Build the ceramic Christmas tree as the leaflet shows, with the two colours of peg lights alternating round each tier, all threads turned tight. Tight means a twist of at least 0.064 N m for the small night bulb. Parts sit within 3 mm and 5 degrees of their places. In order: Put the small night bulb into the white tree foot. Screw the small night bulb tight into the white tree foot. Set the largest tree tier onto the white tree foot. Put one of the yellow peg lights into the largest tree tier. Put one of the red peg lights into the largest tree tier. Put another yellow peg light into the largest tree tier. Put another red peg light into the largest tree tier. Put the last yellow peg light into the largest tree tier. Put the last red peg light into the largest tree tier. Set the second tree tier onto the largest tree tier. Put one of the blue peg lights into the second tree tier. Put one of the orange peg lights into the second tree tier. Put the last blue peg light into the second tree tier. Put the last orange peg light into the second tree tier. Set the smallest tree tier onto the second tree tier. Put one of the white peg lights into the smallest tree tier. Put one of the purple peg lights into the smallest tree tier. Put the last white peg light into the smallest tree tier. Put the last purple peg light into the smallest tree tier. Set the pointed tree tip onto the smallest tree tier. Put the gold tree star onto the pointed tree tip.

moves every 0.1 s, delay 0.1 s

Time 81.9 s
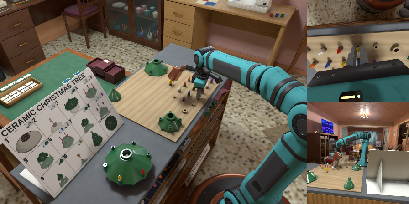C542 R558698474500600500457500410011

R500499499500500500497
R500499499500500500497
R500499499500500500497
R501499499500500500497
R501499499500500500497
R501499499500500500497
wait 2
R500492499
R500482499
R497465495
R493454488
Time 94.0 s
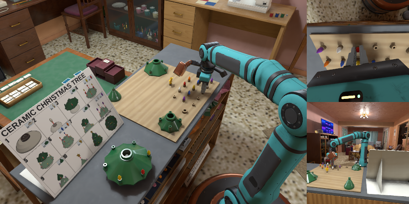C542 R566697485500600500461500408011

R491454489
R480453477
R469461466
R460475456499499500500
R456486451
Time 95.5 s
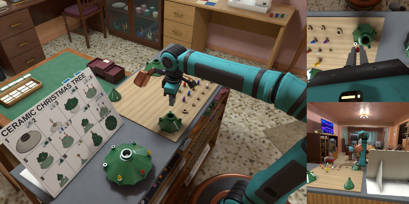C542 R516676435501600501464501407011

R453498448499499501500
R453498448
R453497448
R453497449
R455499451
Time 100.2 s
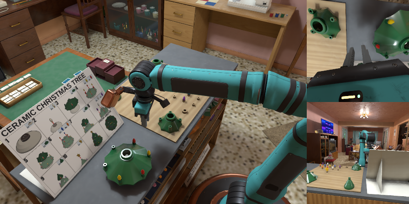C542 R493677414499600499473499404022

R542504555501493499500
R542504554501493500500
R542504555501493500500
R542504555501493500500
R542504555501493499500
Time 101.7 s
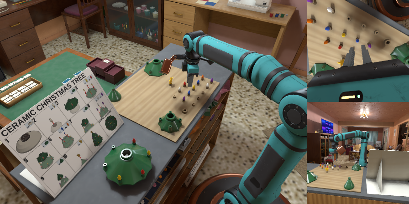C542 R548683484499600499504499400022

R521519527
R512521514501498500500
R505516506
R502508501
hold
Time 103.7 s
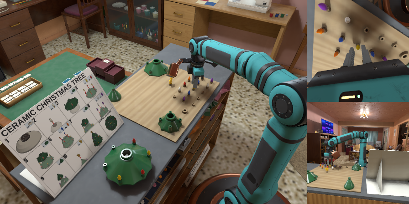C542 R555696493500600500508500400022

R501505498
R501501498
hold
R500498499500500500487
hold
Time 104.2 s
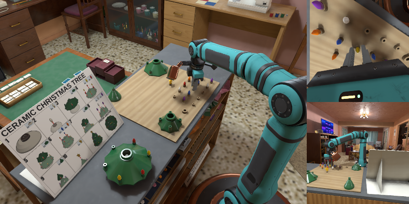C542 R555698493500600500508500400022

hold
R501499499500500500497
hold
R501499499500500500497
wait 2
R500491499
R499481498
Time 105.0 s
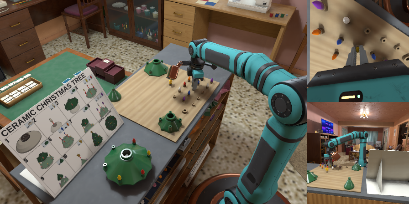C542 R555697493500600500508500400011

R496465494500499500500
R490455487
R479455475500497500500
R468465462500496500500
R460479453500494500500
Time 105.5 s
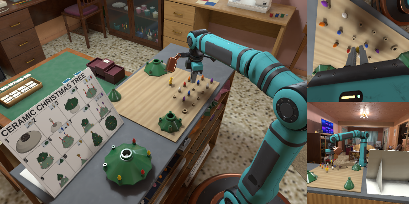C542 R548681486500600500511500401011

R455489449500494500500
R454495447500494500500
R453497447499494500500
R453497446499493501500
R453497447499493501500
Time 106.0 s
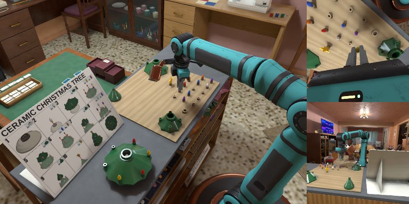C542 R528678465501600500520500402011

R454498446500493501500
R454498446500494501500
R453498446499494501500
R453497447499494501500
R453497447499494501500
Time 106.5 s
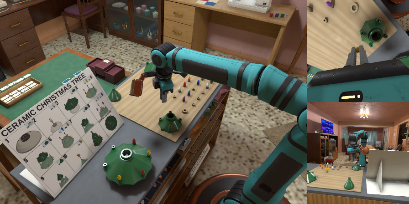C542 R509678445501600501529501404011

R453497447499494501500
R453498446499493501500
R453498447499493500500
R454497447499493500500
R453497447499494501500
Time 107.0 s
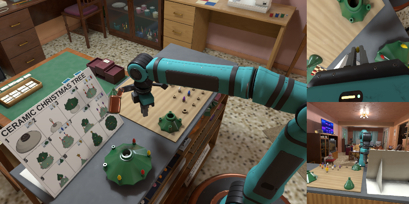C542 R486676420501600501539500408011

R453498447499494501500
R453497447499494501500
R455499449499494501500
R458501452499494501500
R467510462499495501500
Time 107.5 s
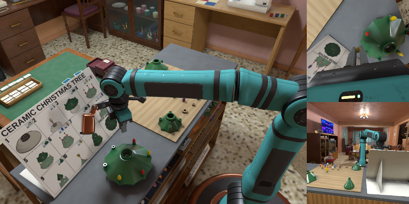C542 R466676399500600500547500412011

R477518473
R488521486
R495517494
R499510498
R500504499500499500500
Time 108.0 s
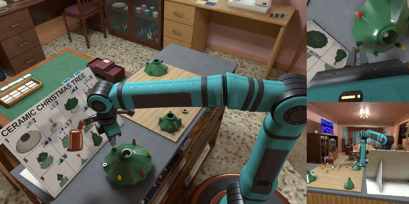C542 R459683392500600500549500413011

R501501500
hold
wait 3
R501499501
hold
hold
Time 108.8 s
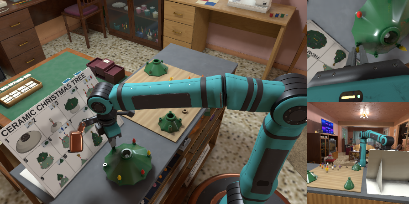C542 R459684392500600500550500413011

hold
R502502500
R502505500
R502507500
R501508500
R501507500
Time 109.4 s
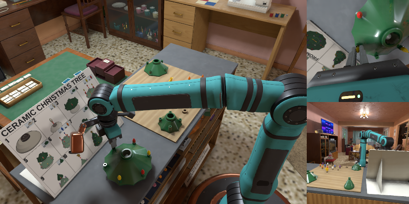C542 R459686392500600500550500413011

R501506500
hold
hold
hold
hold
R501500500500501500511
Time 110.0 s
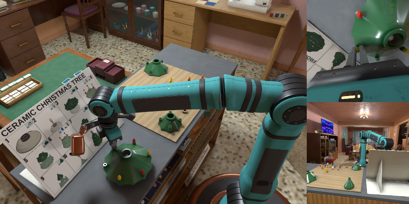C542 R459688392500600500550500413011

hold
hold
hold
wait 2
R501491500
R502482501
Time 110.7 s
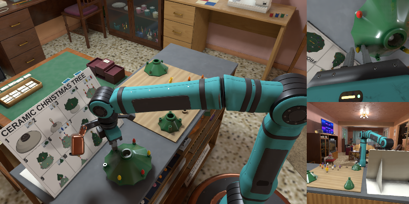C542 R459688392500600500549500413022

R505471505
R509466511
R518473524
R528485537500501500500
R537496548500502500500
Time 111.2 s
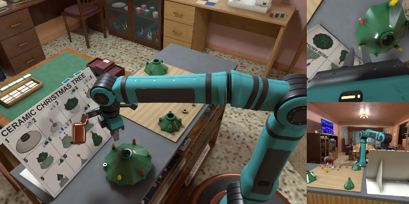C542 R463677397500600500549500413022

R541501553500503500500
R542502555500503500500
R542503556501503500500
R542503557
R542503556501502500500
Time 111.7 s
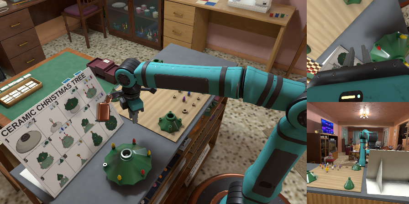C542 R481678420500600499546500411022

R542503556501503500500
R542504556501503499500
R543504556501503499500
R542503557
R542503556501503500500
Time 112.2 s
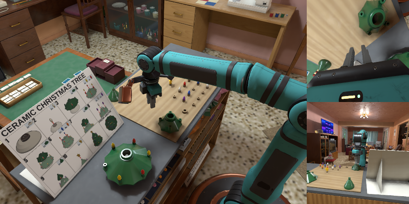C542 R501680446499600499542499409022

R542503556
R542503556501503499500
R542503557501503499500
R542504557
R543504556501502499500
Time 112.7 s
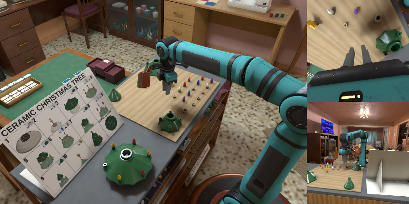C542 R519681470499600499538499408022

R543503556501502499500
R542503556501503499500
R541503554501503499500
R538505551
R531512541501502499500
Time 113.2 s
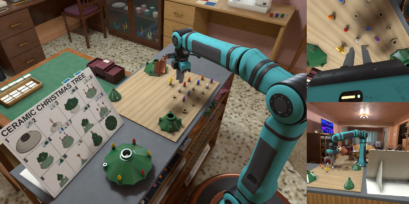C542 R538683493499600499535499406022

R522519529
R512520516
R506516506
R502510501
hold
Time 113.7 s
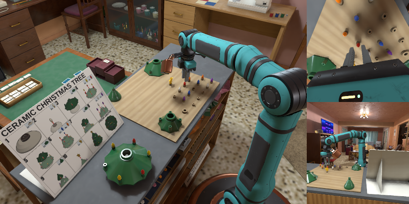C542 R544691501500600500534500406022

hold
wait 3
R500498498
hold
hold
hold
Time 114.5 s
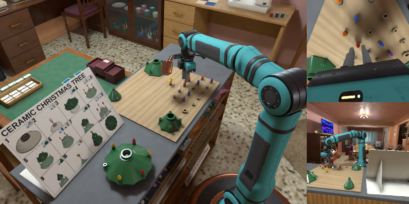C542 R544691501500600500534500406022

R500502498
R500507498
R501513498
R501515499
R501513499
R500510499
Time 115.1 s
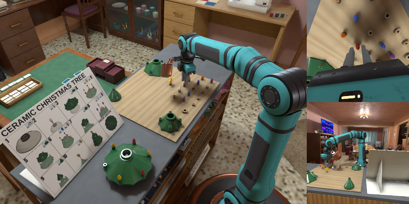C542 R544696501500600500534500406022

hold
hold
hold
R501498499500500500487
hold
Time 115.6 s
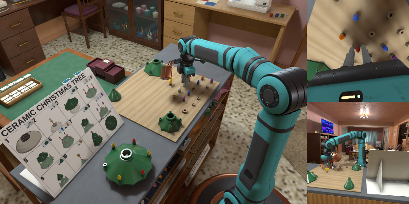C542 R543698501500600500534500406021

hold
R500499499500500500497
R500499499501500500497
R500499499501500500497
hold
hold
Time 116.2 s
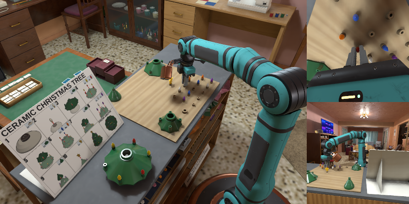C542 R543698501500600500534500406011

R501491498
R500482498
R498466494
R493454488500501501500
R485453475
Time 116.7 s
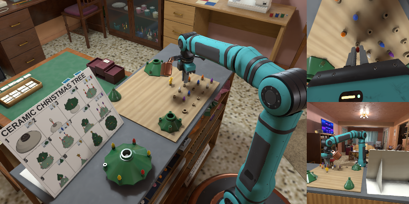C542 R543689500500600500534500406011

R476460462500502500500
R469475451
R465486445500502500500
R464494443499502500500
R463497442499502501500
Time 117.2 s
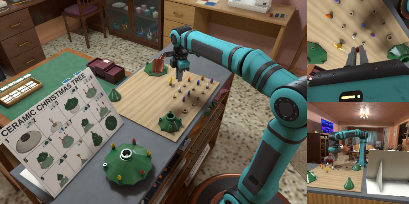C542 R531678483500600501531501405011

R463498442499502501500
R463498442500502501500
R463498441500502500500
R463498442499502500500
R463498442499502501500
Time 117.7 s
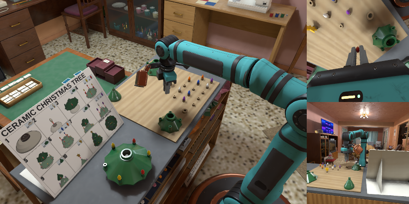C542 R512677456501600501528501404011

R463498442499502501500
R463498442499502501500
R462498442499502501500
R462498442499503501500
R462498442
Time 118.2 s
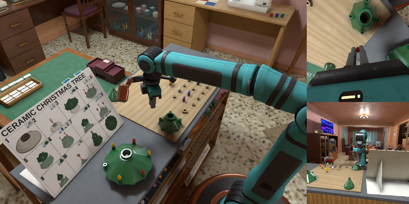C542 R495676432500600501525500403011

R463498442499502501500
R463499442499502501500
R463499442
R462499442500502500500
R462498443500502500500
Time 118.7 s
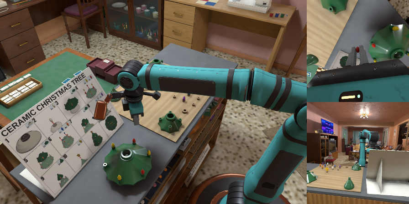C542 R478676407500600501522501402011

R462498443499503501500
R463498443499503501500
R463498443
R464500445499502500500
R467503449
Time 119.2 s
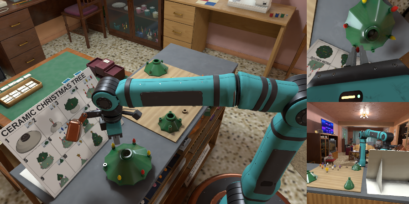C542 R463675385500600501519501402011

R474512460499502501500
R483519472
R491521486
R497517495
R500510499
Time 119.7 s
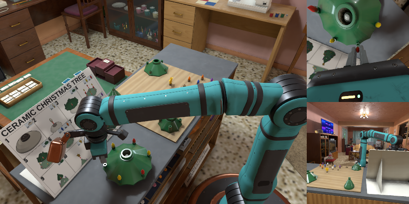C542 R453682372500600500516500401011

hold
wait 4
R501498501
R501499502
hold
hold
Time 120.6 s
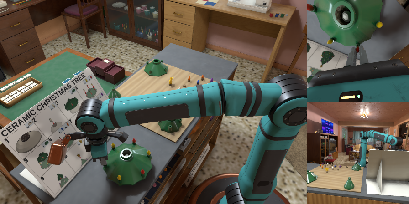C542 R453683372500600500516500401011

hold
R502501500
R502504500
R502507500
R501508500
R501507500
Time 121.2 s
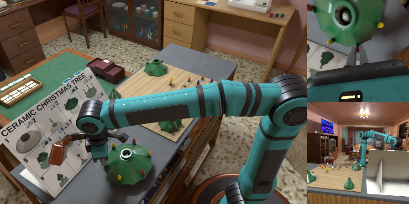C542 R454685372500600500516500401011

R501506500
hold
hold
hold
hold
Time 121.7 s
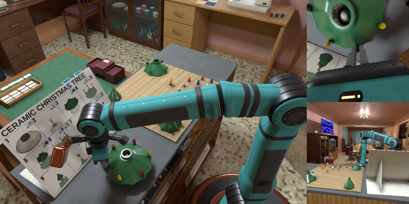C542 R454688372500600500517500401011

R502499501500500500511
hold
hold
R501499500
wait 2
R501491500
R501481500
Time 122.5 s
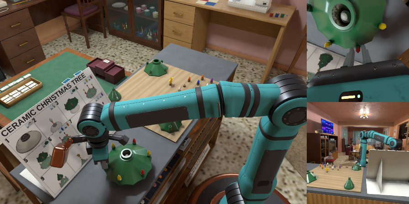C542 R454687372500600500516500401022

R501463500
R501449500
R501437501
R502433505500500500540
R505436516500501499500
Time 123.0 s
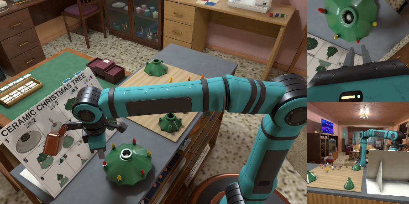C542 R454666372499600500517500401033

R509444529500502499500
R514462545500503500500
R518478557500504500500
R520492565500505500500
R520499567500505500500
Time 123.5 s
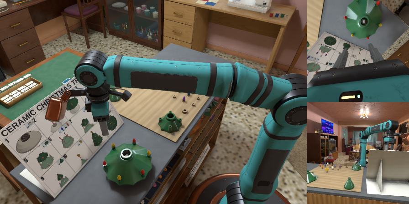C542 R460650391500600500512500401062

R520503568501505500500
R520504568501505500500
R520505568501505499500
R520505568501505499500
R520505568501504499500
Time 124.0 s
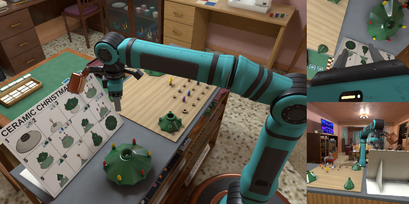C542 R468652420500600499505499400062

R520505568501504500500
R520505568501505500500
R520505568501505500500
R520504567501505500500
R520504567501505500500
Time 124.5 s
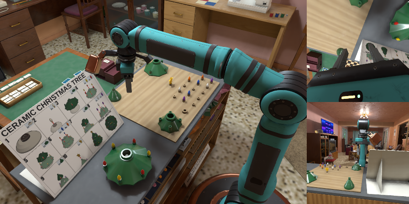C542 R477654449500600499498499400062

R520505567501505500500
R520505568501505499500
R520505568501504499500
R520505568501504499500
R520505567501505500500
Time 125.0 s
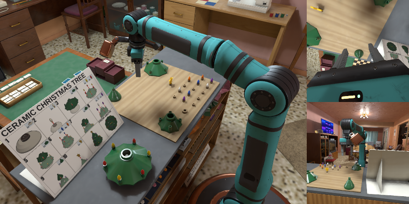C542 R486656478500600499491499400062

R520505567501505500500
R519505567501505500500
R519504567501505499500
R519505567501505499500
R520505567501505499500
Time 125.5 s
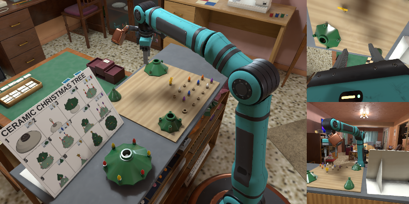C542 R495658507500600499483499401062

R520505566501504500500
R520505565501504500500
R519511562501504500500
R517520557501504500500
R513534544500504500500
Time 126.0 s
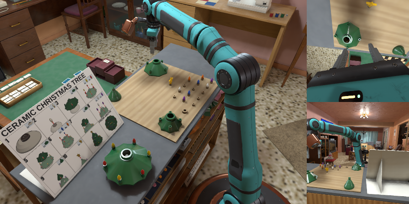C542 R504663535500600500477500403062

R509544530
R504547515
R503542505501500499500
R501531500
R501520498
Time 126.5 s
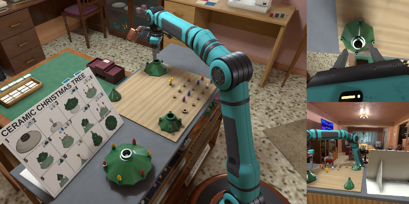C542 R506680543500600499474499403062

R500510499
hold
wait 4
R500498498
R500498497
hold
